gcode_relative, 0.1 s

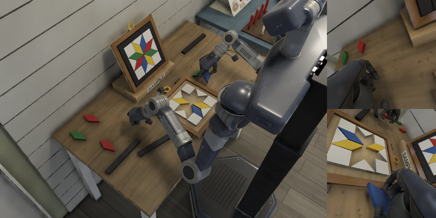R 403 -179 53, 0 -1 -100, 45 89 -1, 20, tips 17 22 106, 17 71 108, 6 45 64, -10 43 57, -22 41 52. L 490 253 40, -4 -5 -100, -94 -33 5, 28, tips 16 -17 107, 16 -77 107, 6 -43 74, -10 -40 66, -21 -39 59. Base. Camera -108 822 1243, 37 -46 -80, -78 -62 0

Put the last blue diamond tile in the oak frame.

T1 G91 G1 X1.3 Y24.5 Z-0.6 A0.0 B0.3 C4.4 S5.0
T2 G91 G1 X6.0 Y21.3 Z-0.5 A0.5 B-0.1 C5.6 S28.3
